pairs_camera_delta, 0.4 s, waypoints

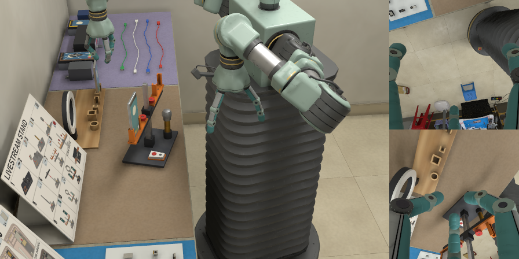R -324 -262 1866, 2 80 60, 100 0 -4, 36, tips 0 -26 147, 22 13 146, -22 13 147. L 93 -40 1371, 1 81 59, -34 -55 76, 142, tips 0 82 147, 71 -41 147, -71 -41 147. Base. Camera 1959, -1 -81 -59

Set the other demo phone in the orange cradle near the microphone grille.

R: position x=-63 y=-54 z=+145 rotation rx=-0.5 ry=-4.4 rz=-2.7 grip=+1 thumb thumb_x=+0 thumb_y=-1 thumb_z=-1 index index_x=+0 index_y=+0 index_z=+0 middle middle_x=+0 middle_y=+0 middle_z=+0 | L: position x=+0 y=+0 z=+0 | base forward=+0 left=+0 turn_left=+0.0
